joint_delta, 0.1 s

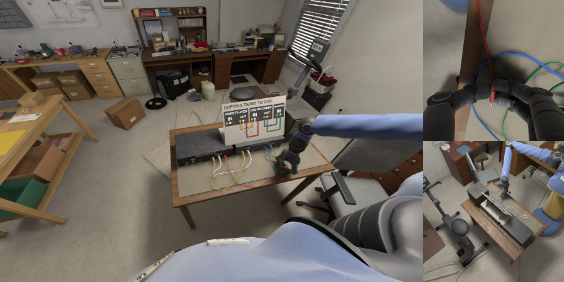R joints 90 81 -121 118 -65 -21 113, 487 -584 19, 2 -12 -99, 98 20 0, 3, tips 0 -15 159, 15 7 161, -15 12 160. Torso joints 776. Base. Camera 131 -27 809, 65 -15 -75, -23 -97 -1

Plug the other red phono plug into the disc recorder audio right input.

R510512510513488503461497t500504498i500497498m500496498 B500500500
